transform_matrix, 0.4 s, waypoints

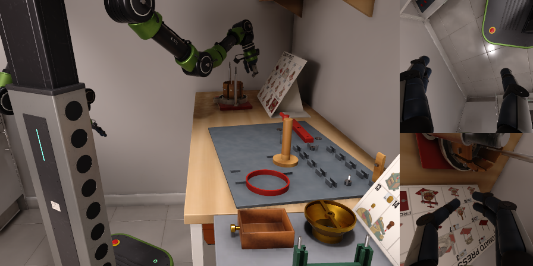R 787 -356 1069, 58 15 -80, 51 70 50, 22, tips 0 -20 146, 12 19 147, -12 19 146. L 191 220 796, 30 0 -95, -95 0 -30, 126, tips 0 75 145, 12 -74 147, -12 -74 147. Base. Camera -684 -926 1339, 80 49 -36, 51 -86 -4
right matrix: -0.639 0.511 0.575 0.787 0.696 0.702 0.150 -0.356 -0.327 0.496 -0.804 1.069; gripper: 0.022; thumb: 0.000 -0.020 0.146; index: 0.012 0.019 0.147; middle: -0.012 0.019 0.146
left matrix: -0.003 -0.955 0.298 0.191 -1.000 0.003 0.001 0.220 -0.002 -0.298 -0.955 0.796; gripper: 0.126; thumb: 0.000 0.075 0.145; index: 0.012 -0.074 0.147; middle: -0.012 -0.074 0.147
base: 0.000 0.000 0.000

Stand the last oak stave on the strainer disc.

right matrix: -0.342 0.633 0.695 0.777 0.880 0.474 0.001 -0.432 -0.329 0.612 -0.719 1.059; thumb: 0.000 -0.021 0.146
